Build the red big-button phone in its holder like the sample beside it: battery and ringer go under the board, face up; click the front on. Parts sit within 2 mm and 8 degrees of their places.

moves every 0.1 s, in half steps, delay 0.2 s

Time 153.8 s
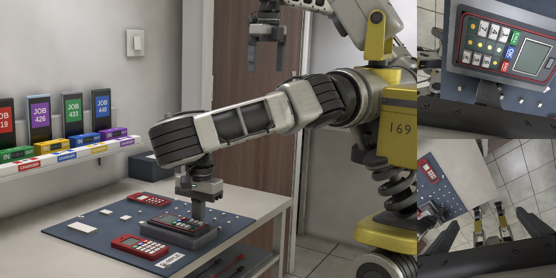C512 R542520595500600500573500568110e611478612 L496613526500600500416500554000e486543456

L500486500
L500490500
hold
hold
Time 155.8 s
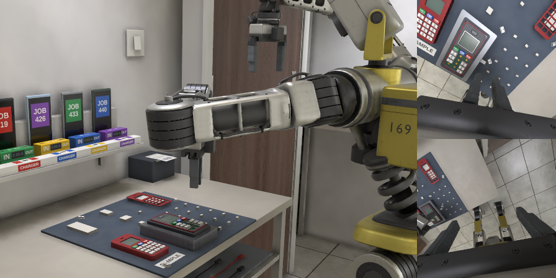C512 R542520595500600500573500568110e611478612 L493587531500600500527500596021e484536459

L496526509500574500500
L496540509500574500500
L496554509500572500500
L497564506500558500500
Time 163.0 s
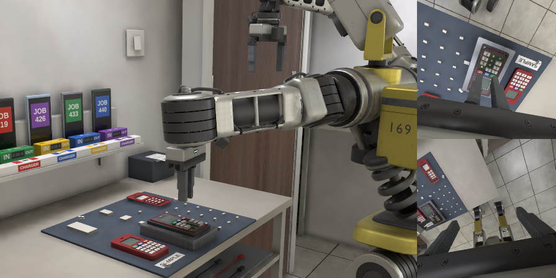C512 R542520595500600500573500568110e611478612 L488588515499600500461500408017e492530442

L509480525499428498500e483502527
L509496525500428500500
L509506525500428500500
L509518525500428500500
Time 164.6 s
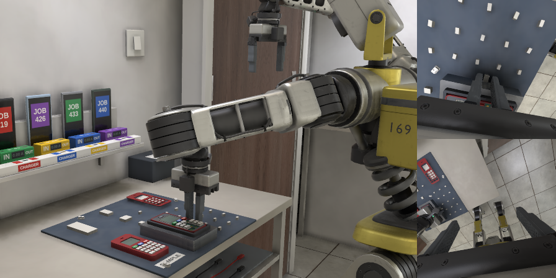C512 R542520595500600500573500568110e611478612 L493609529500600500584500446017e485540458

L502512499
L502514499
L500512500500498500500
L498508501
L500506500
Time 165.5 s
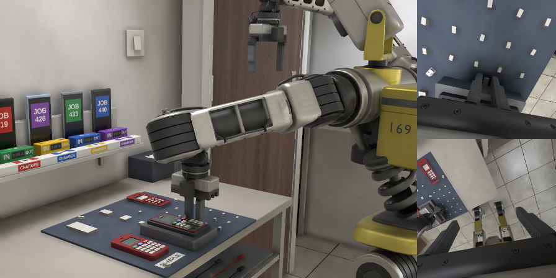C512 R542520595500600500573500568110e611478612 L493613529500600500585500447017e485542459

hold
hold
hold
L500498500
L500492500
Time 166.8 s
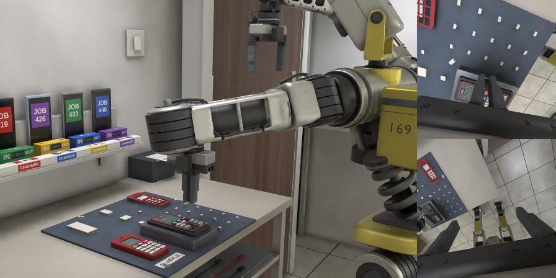C512 R542520595500600500573500568110e611478612 L489595532499600500590501457009e484538459

L423500568500436500500e485504567
L428540561501440502500
L439568551501450502500
L457584534501466502500
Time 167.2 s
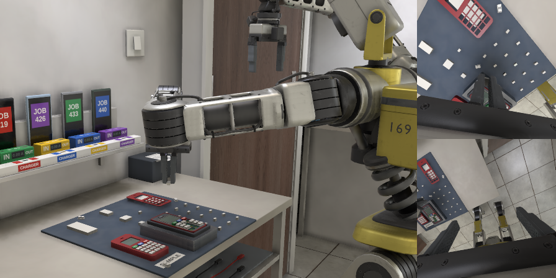C512 R542520595500600500573500569110e611478612 L474590545501600500600499499009e481538472

L475582520501480502500
L489570508501490502500
L496552505
L498532501
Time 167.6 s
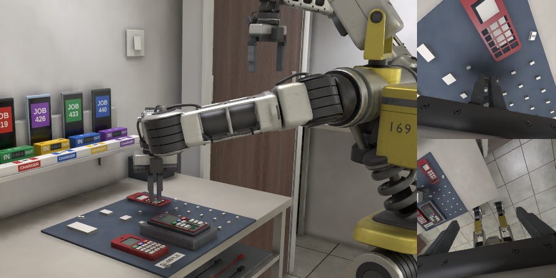C512 R542520595500600500573500569110e611477612 L466606552501600500598500522009e481544481

L500516500
L500506500500500500500
hold
hold
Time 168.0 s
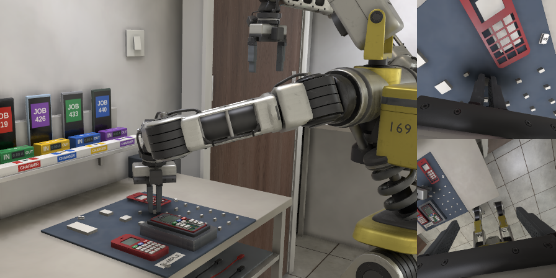C512 R542520595500600500573500568110e611477612 L466612552500600500598500522009e482547482

hold
hold
L500500500500500500508
hold
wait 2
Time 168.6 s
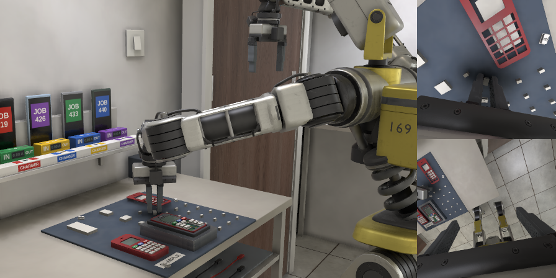C512 R542520595500600500573500568110e611477612 L466612552500600500598500522017e482547483

hold
L500494500
L500488500500502500505
L500486500502514499500
L499488498501528497500
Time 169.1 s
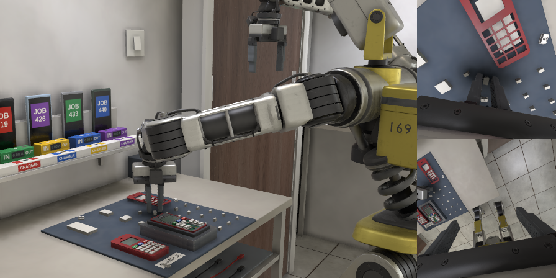C512 R542520595500600500573500568110e611477612 L466612552500600500598500522018e482547483

L499490498502542495500
L497492499503552492500
L496494497504560491500
L497496499506564490500e498494501
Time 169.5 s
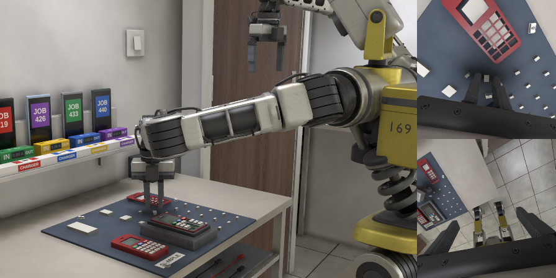C512 R542520595500600500573500569110e611477612 L466609552502600501600498503022e481546482

L499498498509566491500
L499498498510566493500
L498500496510566493500
L496500497511568492500
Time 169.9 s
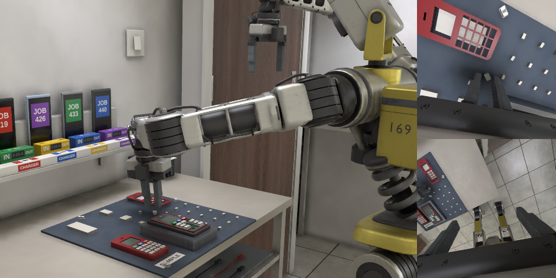C512 R542520595500600500573500568110e611478612 L465608552510599502590492458022e481545482

L497500499514568493500
L497502499514564493500
L499502498512556493500e499496503
L499502498512546496500
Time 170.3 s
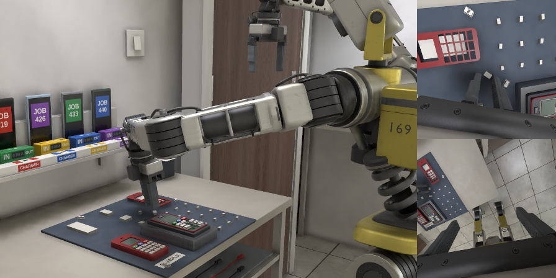C512 R542520595500600500573500569110e611478612 L465608551518598504554494416022e481545482

L497502499510534497500
L499504498506524499500
L500504500
L500502500500504500500
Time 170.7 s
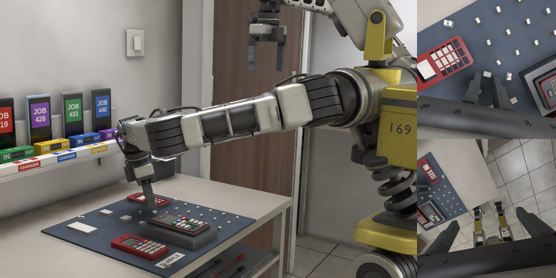C512 R542520595500600500573500569110e611478612 L464609551523597505526499403022e481545483

hold
hold
L500504500
L502510499
L504514500
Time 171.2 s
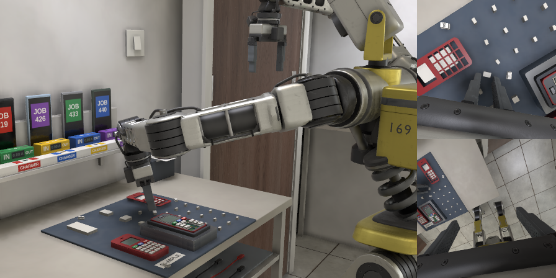C512 R542520595500600500573500569110e611478612 L465609551523597505522500402022e481546483

L503514501
L503510501
L502506499
hold
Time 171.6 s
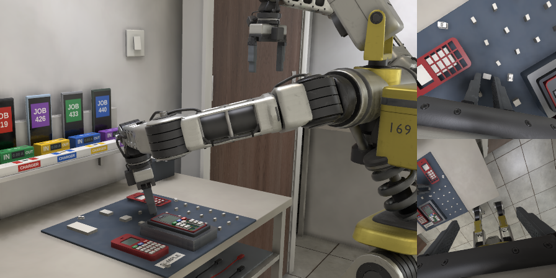C512 R542520595500600500573500569110e611478612 L465612551523597505522500402022e481547483

L500502500500500500491
hold
L500500500
L500500500502498499497
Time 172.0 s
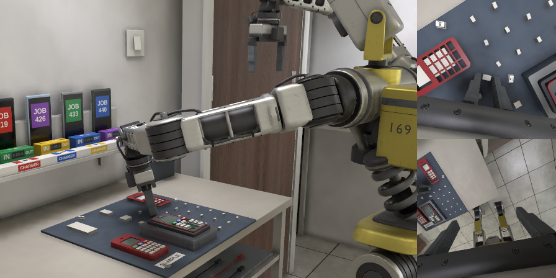C512 R542520595500600500573500569110e611478612 L465613551523597505522500402020e481547483

L500498500
L500492500500500500500
L500488500499502503500
L500488500498500510500
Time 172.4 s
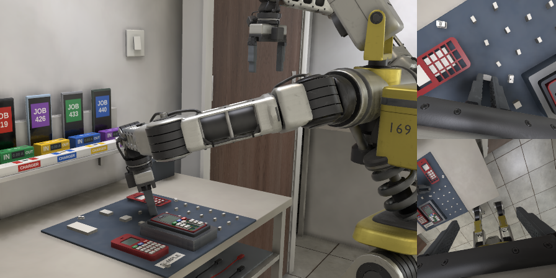C512 R542520595500600500573500568110e611478612 L465613551524597506523500403015e481547483

L500492500496500518500
L500496500493500529500
L500498500490500537500
L500498500490500541500
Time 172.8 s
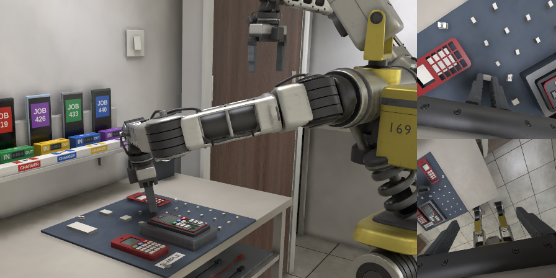C512 R542520595500600500573500568110e611478612 L465610551517598504522500403015e481546482

L501498502490500546500
L503500501490500546500
L502500499488500545500
L500500500488500545500
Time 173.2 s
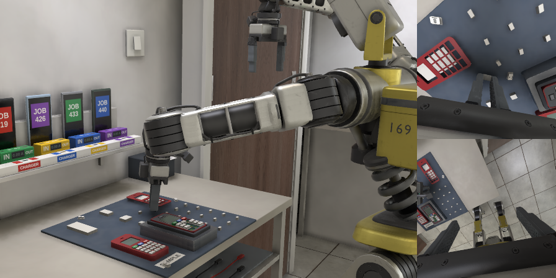C512 R542520595500600500573500568110e611478612 L465610551487599497522500403015e481544482

L501500502489500547500
L500500500490500546500e504508537
L500500500490500546500
L500500500490500541500
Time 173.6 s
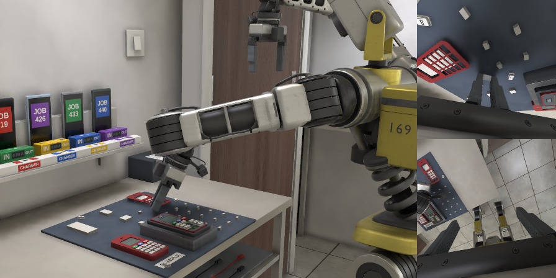C512 R542520595500600500573500568110e611478612 L466610551454588489522500403015e481546487

L502502499492500536500
L500500500493500529500
L500502500495500521500
L500504500497500511500
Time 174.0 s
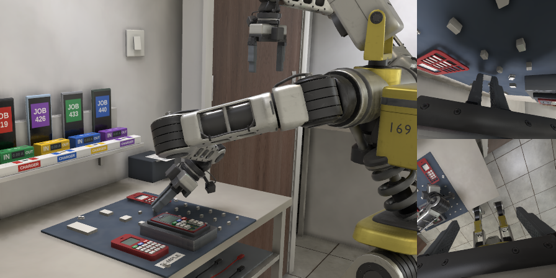C512 R542520595500600500573500569110e611478612 L466610551430569484522500403015e483549495

L500506500
L500506500
hold
L500502500
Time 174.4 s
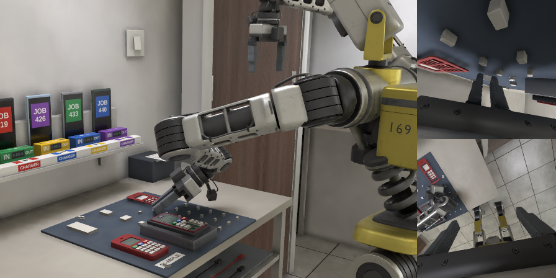C512 R542520595500600500573500569110e611478612 L466610551423561482522500403015e484551498

hold
hold
hold
L500500500500500500508
hold
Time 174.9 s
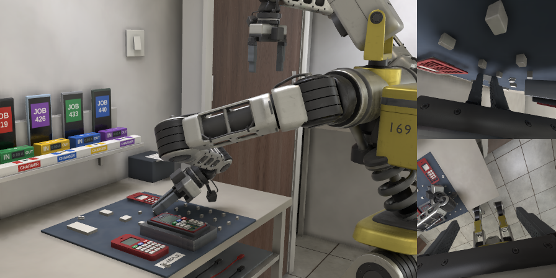C512 R542520595500600500573500568110e611478612 L466611551423562482522500403015e484551498

hold
hold
hold
hold
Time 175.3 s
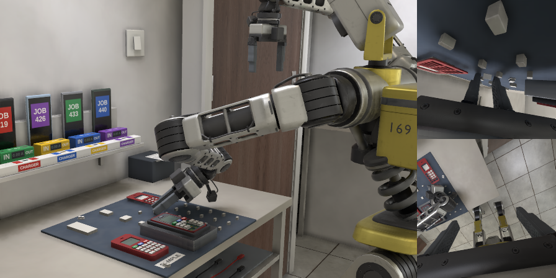C512 R542520595500600500573500568110e611478612 L466611551423562482522500403023e484551498

L500496500
L500490500
L500488500502500495500
L500490500503500485500
L500494500507500474500
L497496499507500467500
